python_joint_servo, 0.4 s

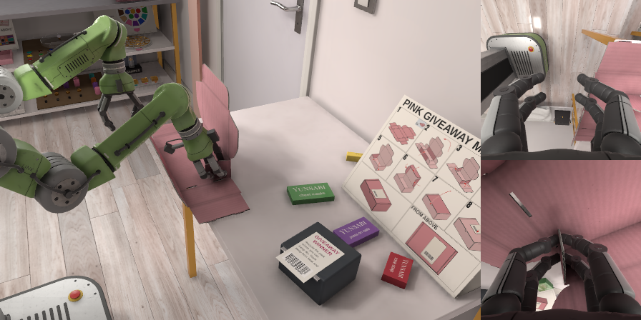R joints -19 5 21 84 135 107 101, 575 -79 763, 41 -6 -91, 44 89 14, 0, tips 18 -8 143, 18 5 144, -18 6 146, -18 -6 146. L joints 8 -33 72 73 78 -157 -118, 404 200 815, -4 -17 -98, 100 -5 -3, 50, tips 18 33 147, 18 -33 147, -18 -33 147, -18 33 146. Torso joints 638. Base. Camera 203 -890 1434, 39 72 -58, 88 -47 2
right.servo_j([-0.324, 0.087, 0.358, 1.473, 2.361, 1.868, 1.757])
right.gripper.move(0.000)
right.move_thumb(0.018, -0.008, 0.143)
right.move_index(0.018, 0.005, 0.144)
right.move_middle(-0.018, 0.006, 0.146)
right.move_ring(-0.018, -0.006, 0.146)
left.servo_j([0.134, -0.571, 1.265, 1.271, 1.363, -2.733, -2.066])
left.gripper.move(0.050)
left.move_thumb(0.018, 0.033, 0.147)
left.move_index(0.018, -0.033, 0.147)
left.move_middle(-0.018, -0.033, 0.147)
left.move_ring(-0.018, 0.033, 0.146)
torso.move(0.638)
base.move(0.000, 0.000, 0.000)

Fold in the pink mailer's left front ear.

right.servo_j([-0.325, 0.093, 0.322, 1.446, 2.392, 1.808, 1.793])
right.move_thumb(0.018, 0.010, 0.135)
right.move_index(0.018, -0.022, 0.128)
right.move_middle(-0.018, -0.025, 0.126)
right.move_ring(-0.018, 0.024, 0.127)
left.servo_j([0.131, -0.537, 1.183, 1.314, 1.326, -2.690, -2.112])
torso.move(0.637)
